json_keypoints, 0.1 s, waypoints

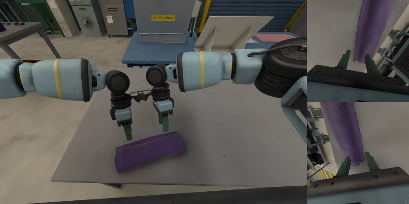R 438 -60 69, -42 -10 -90, 88 19 -44, 45. L 410 82 68, -41 -8 -91, -89 -18 42, 44. Base. Head -3 48. Camera 204 -4 476, 67 -3 -74, -5 -100 0
{"right": {"points": [488.5, -48.0, 177.5, 409.1, -65.8, 83.5, 465.9, -53.5, 55.4]}, "left": {"points": [459.8, 91.4, 176.9, 381.7, 76.1, 81.5, 438.6, 87.9, 54.6]}, "base": [0.0, 0.0, 0.000], "head": [-0.052, 0.840]}

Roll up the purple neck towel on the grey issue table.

{"right": {"points": [466.7, -47.7, 166.9, 402.1, -63.9, 62.6, 458.0, -51.0, 43.5]}, "left": {"points": [436.8, 85.3, 166.6, 373.6, 71.8, 61.1, 429.4, 84.2, 43.1]}, "base": [0.5, -0.1, 0.000], "head": [-0.062, 0.840]}
